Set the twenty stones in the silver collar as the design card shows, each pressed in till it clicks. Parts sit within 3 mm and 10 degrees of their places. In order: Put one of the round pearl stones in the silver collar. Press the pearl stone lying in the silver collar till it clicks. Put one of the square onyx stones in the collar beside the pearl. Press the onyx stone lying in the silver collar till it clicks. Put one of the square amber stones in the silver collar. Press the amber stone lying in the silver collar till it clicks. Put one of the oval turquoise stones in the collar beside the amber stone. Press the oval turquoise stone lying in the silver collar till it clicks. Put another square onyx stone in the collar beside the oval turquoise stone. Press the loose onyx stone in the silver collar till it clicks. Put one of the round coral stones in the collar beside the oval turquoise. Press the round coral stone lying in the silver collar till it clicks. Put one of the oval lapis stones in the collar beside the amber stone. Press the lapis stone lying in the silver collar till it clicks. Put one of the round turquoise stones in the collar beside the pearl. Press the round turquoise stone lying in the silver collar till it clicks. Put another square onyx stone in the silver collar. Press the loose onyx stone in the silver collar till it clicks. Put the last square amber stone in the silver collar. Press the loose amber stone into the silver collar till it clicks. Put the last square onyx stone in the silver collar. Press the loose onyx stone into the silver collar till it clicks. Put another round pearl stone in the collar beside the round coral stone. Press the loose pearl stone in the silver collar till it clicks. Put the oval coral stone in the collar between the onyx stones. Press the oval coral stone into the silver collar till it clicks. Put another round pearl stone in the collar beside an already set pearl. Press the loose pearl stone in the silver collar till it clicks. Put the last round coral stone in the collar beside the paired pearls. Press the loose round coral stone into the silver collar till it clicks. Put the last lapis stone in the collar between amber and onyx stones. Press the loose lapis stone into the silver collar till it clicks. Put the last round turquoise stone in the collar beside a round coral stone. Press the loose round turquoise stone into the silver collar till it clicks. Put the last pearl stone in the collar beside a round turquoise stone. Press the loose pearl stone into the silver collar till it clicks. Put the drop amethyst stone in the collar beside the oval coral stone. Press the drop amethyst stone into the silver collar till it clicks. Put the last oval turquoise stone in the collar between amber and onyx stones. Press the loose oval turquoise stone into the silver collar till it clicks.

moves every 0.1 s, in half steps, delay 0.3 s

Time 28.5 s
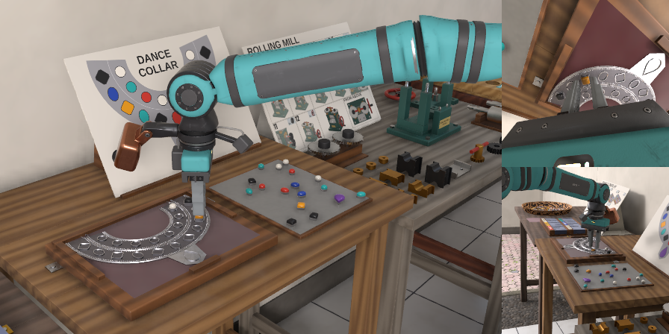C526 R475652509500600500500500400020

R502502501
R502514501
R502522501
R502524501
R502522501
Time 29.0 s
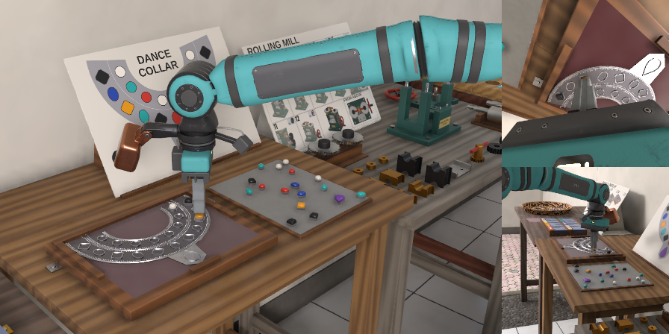C526 R475652509500600500500500400000

hold
hold
hold
R502498501
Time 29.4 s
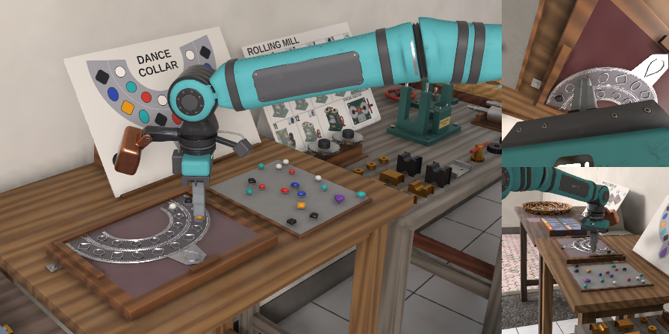C526 R475654509499600500500500400000

R504476505501504498524
R513464517500518500500
R529456535500536500500
R549462563499558502500
R562474586500576500500
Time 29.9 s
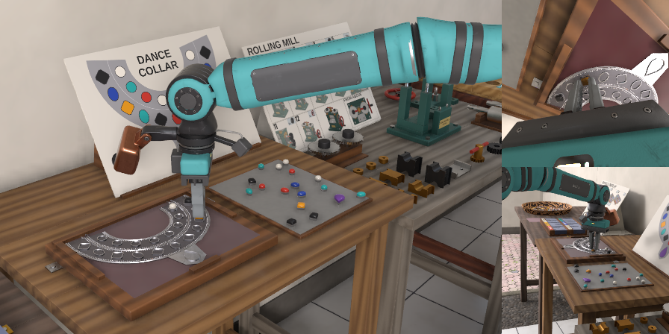C526 R475653509500600500498500400023

R572486601500586500500
R575498603500590500500
R573512599503588499500
R567524593503584499500
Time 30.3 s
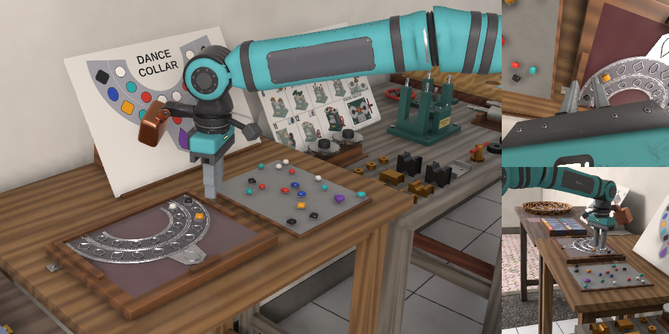C526 R483647520500600499464499407024

R552534574501570498500
R538534551500554500500
R521524528500532500500
hold
